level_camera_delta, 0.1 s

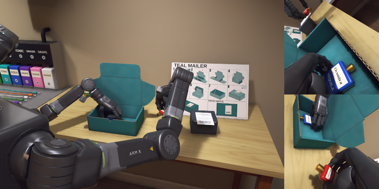R 96 482 905, 8 99 6, -58 0 82, 35, tips 15 21 125, 21 70 125, 4 71 125, -13 70 121, -28 67 110. L -178 588 1013, 2 99 10, -97 0 25, 65, tips 15 -6 124, 21 -86 125, 3 -86 125, -13 -86 122, -28 -84 110. Base. Camera 608, -1 40 92, 100 2 0

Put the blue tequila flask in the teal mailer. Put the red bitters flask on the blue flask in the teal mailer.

R500500500500500500485t500522495i499488497m500494498r501498500l500500500 L500499500500500500508t500505500i500495500m500495500r500495500l500496500 B500500500
